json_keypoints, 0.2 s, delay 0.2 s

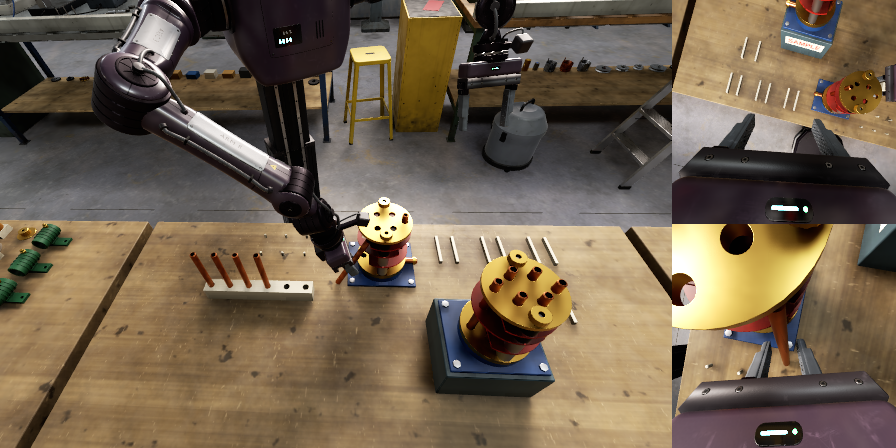R 496 -72 75, 9 36 -93, 97 -25 0, 36. L 478 270 349, 37 -13 -92, -34 -94 0, 82. Base. Camera 898 -288 736, -61 28 -75, 46 89 -4
{"right": {"points": [485.3, -115.5, 186.3, 469.2, -65.0, 75.1, 523.5, -78.8, 75.1]}, "left": {"points": [433.3, 285.4, 459.0, 460.3, 221.6, 348.4, 495.2, 317.8, 348.8]}, "base": [0.0, 0.0, 0.000]}

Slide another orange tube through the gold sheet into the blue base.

{"right": {"points": [485.3, -113.9, 186.5, 486.7, -68.8, 74.9, 506.1, -73.8, 74.9]}, "left": {"points": [433.5, 285.5, 458.9, 460.4, 221.6, 348.4, 495.4, 317.8, 348.7]}}
